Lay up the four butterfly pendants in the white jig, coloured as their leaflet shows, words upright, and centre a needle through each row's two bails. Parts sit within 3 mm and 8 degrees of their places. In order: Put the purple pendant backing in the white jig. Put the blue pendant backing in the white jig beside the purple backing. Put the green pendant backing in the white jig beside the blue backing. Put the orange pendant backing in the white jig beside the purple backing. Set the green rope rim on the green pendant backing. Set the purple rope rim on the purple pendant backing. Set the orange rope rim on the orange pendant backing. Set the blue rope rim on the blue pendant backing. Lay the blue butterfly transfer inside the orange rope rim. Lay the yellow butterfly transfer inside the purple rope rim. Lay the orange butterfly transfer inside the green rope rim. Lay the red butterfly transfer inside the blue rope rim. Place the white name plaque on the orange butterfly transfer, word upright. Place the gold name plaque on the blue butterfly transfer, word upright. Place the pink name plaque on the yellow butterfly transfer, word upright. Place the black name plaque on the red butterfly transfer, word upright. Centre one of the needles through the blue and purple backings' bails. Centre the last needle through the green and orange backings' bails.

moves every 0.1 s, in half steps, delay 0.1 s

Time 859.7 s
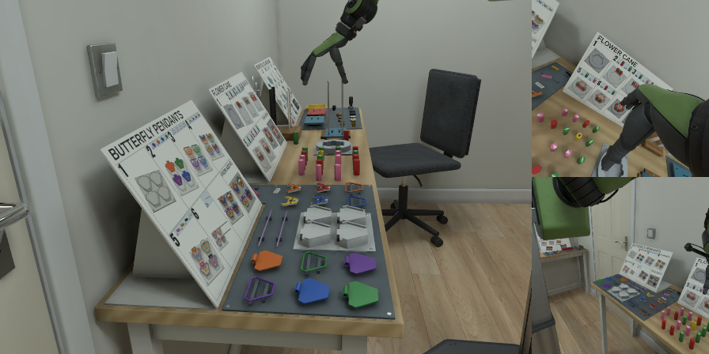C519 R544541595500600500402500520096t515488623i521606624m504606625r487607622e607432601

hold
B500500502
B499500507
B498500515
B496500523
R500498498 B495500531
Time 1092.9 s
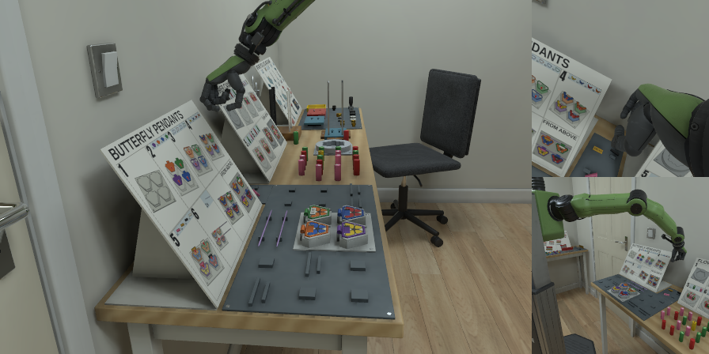C519 R473548528499598481401502514007t517531606i518563608m507543574r490541566e552463507

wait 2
R500504498e502506502
R500514500e502516502
R500528500e502528500
R500538500e500538500
R498546500e500542500
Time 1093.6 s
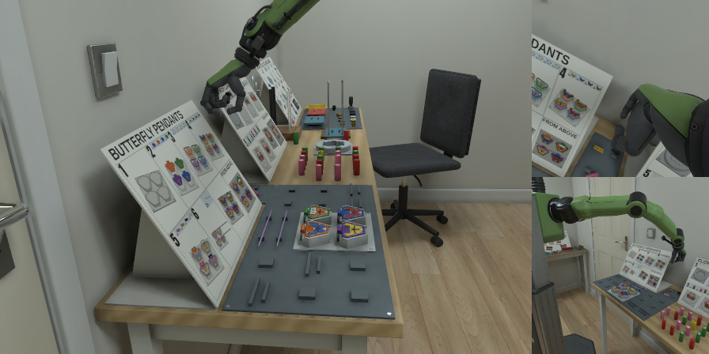C519 R473553528499598481401502514007t517531606i518563608m507543574r490541566e552468507

R498554500e502546502
R498556500e502546502
R498550500e502546502
R498546502498498500500e502544502
R496546503e502544502
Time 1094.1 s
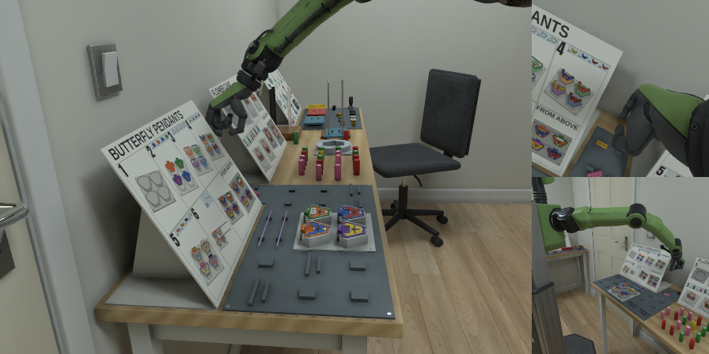C519 R473566528499598481401501514007t517531606i518563608m507543574r490541566e552481507

R496548501e500544500
R496548501e500544500
R498546500e500544500
R498548500e500546500
R498546502e500544500
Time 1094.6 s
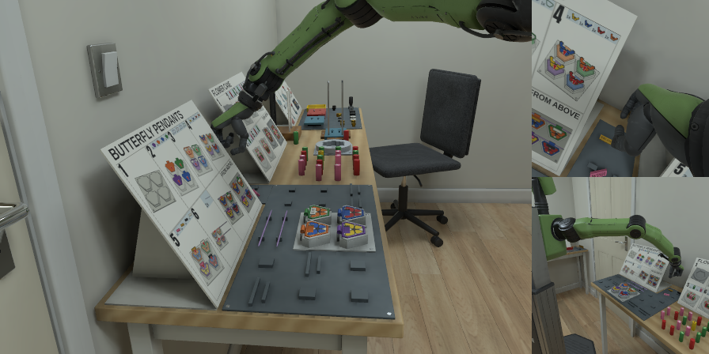C519 R473577528499598481401501514007t517531606i518563608m507543574r490541566e552491507

R498546502e500544500
R498548500e500544500
R498548500e500544500
R496546501e500544500
R496544501e500544500
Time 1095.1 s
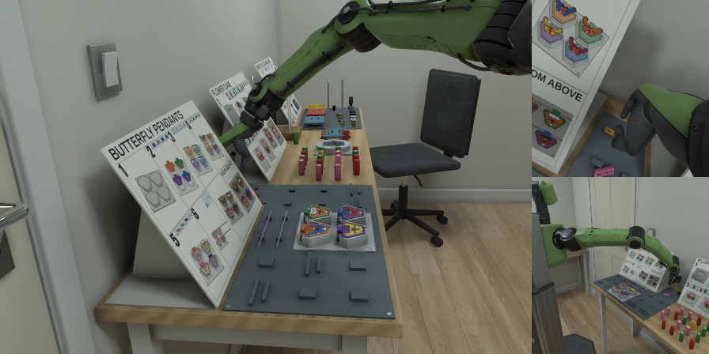C519 R474591528499598481401501514007t517531606i518563608m507543574r490541566e552506507

R498536500e500544500
R498526500e500534500
R500514500e500518500
hold
hold
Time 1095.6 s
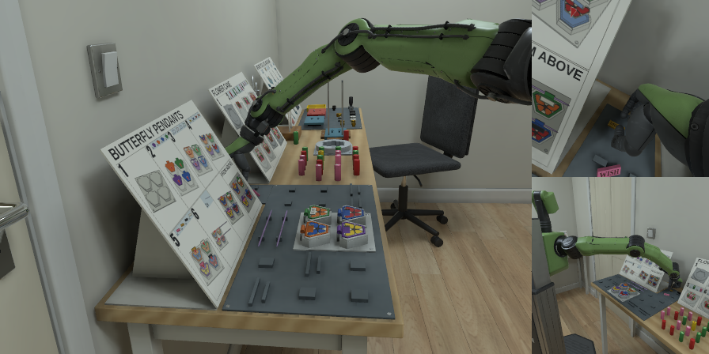C519 R473598528499598481401501514007t517531606i518563608m507543574r490541566e552513507

hold
hold
hold
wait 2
R500508498502502502500
R502516498504504501500
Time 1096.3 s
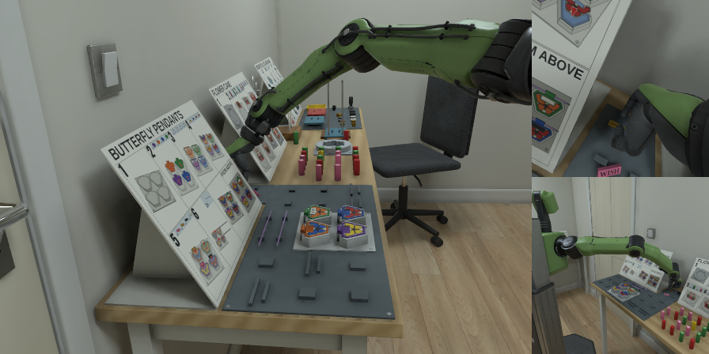C519 R473599528498598481401501514007t517531606i518563608m507543574r490541566e552513507

R502516498506504501500
R500512500
hold
R500502500
hold
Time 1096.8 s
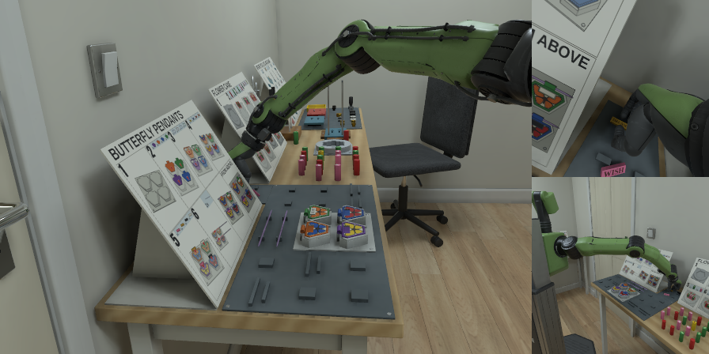C519 R473602528498599484401500516007t517531606i518563608m507543574r490541566e552513507

hold
Rt500505500i500495500
hold
Ri501495500
Rt500502500i501495500
Rt500499500i500498500
Rt500499499i500498499
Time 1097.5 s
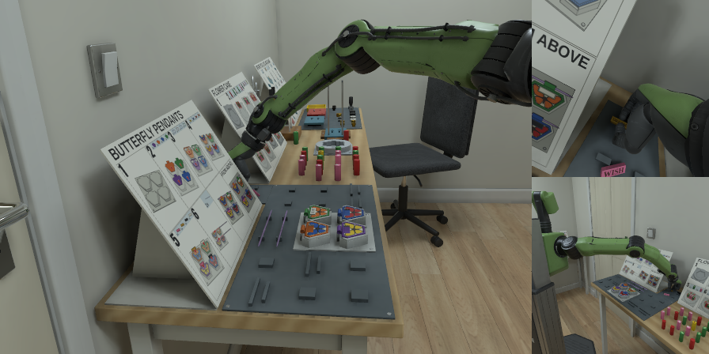C519 R473602528497599484401500516000t517535607i519557608m507543574r490541566e552513507

Rt500501498i500497498m500500497r500500497
hold
Rt501505498i501496498m500500497r500500497
Rm500500497r500500497
Rm500500497
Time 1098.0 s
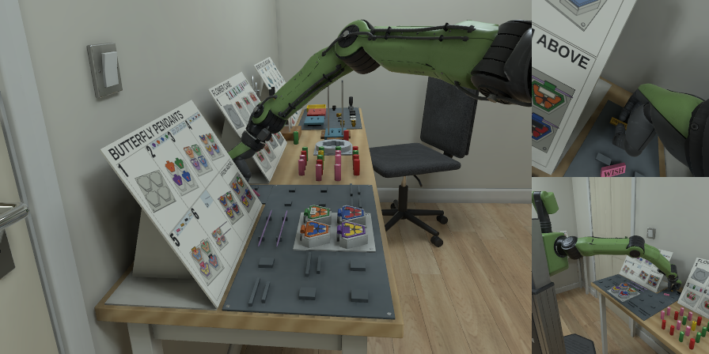C519 R473602528498599484401500516000t518535606i519556608m507544570r490541562e552513507

Rm500500497r500500497
Rm500500497r500500497
R500498500m500500497
R500490500m500500497r500501498e500486500
R500476498e500474500
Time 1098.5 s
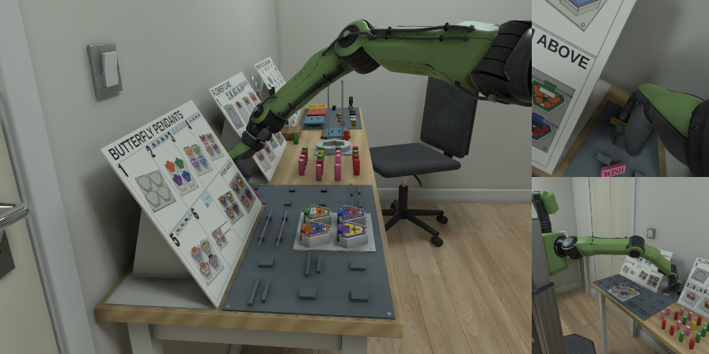C519 R473601528498599484401500516000t518535606i519556608m507544565r490541558e552513507

R502464498m500501498r500501498e500464500
R502454498e500458500
R502446500e500454500
R502448500r499501499e500454500
R502450498502502500500e500454500
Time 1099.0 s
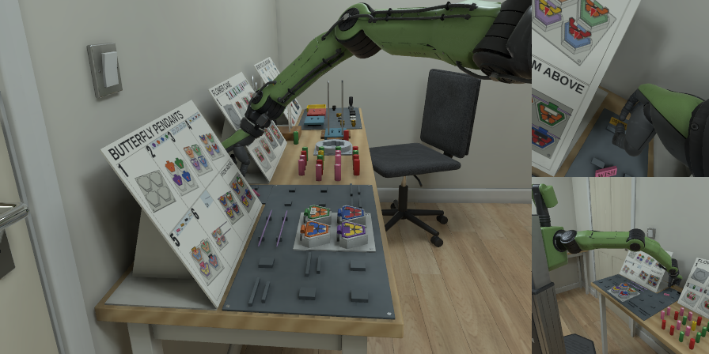C519 R473590528498599483401500516001t518535606i519556608m507545563r490542556e552501507

R502450498e500454500
R504452497e500456500
R504454497e500456500
R504452497e500456500
R504452497e500456500
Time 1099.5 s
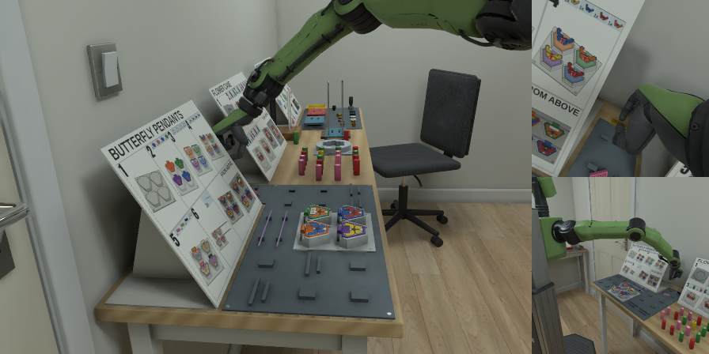C519 R473578528498599484401500516001t518535606i519556608m507545563r489543555e552489507

R504450497e500456500
R504450497e500456500
R502450498e500456500
R502452498e500456500
R504452497e500456500
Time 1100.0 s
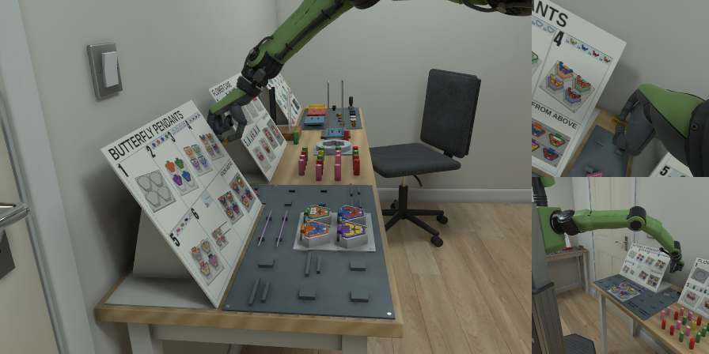C519 R473565528498599483401500516001t518535606i519556608m507545563r489543555e552476507

R504456497e502456502
R504464499e502458502
R504478499e502472502
R502490500
hold
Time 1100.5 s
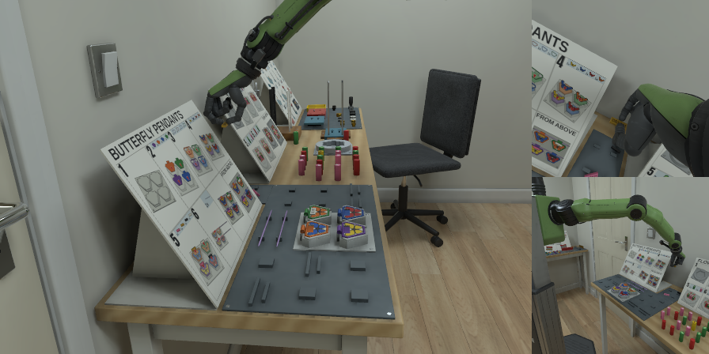C519 R474556528497599484401500517001t518535606i519556608m507545563r489543555e552468507

hold
R498498500
hold
R504500499500500500500
R518510498495496497500
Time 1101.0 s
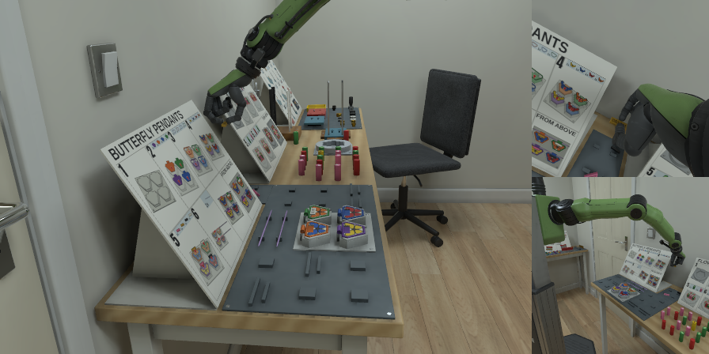C519 R473556528498599484401500516001t518535606i519556608m507545563r489543555e552468507

R538524496491494496500
R555540490487492495500
R567554480485492495500
R566562466487494497500
R560566457490496500500
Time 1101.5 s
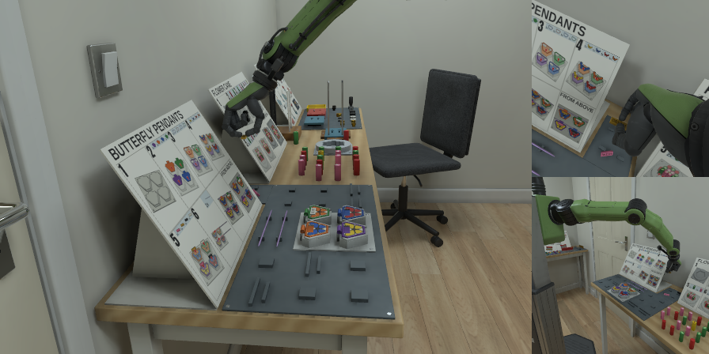C519 R488568523503596474401506510001t518535606i519556608m507545563r489543555e561474512

R554566446493496504500
R548562437
R542556428499500504500
R538552420501502506500
R535542413501504506500
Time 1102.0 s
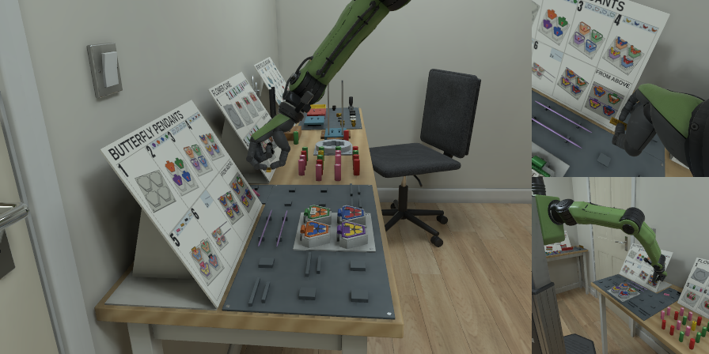C519 R500584505499596471400502509001t518535606i519556608m507545563r489543555e573484515

R532532409503504505500
R531522406506506507500
R532512401508506507500
R532496401509506504500
R535484405509508502500
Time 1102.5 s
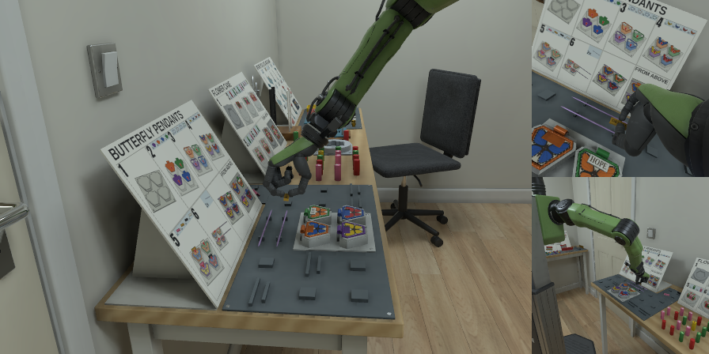C519 R509589480493597477401496514001t518535606i519556608m507545563r489543555e583494516

R534474411509508502500
R537468421509508502500
R531468442508506500500
R523474463506504499500
R512486481502502500500
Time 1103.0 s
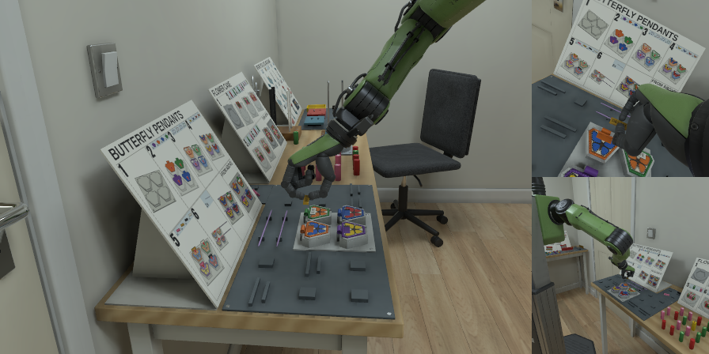C519 R517582462490598485402494520001t518535606i519556608m507545563r489543555e590502514

hold
hold
hold
hold
hold
R500510500e502514500
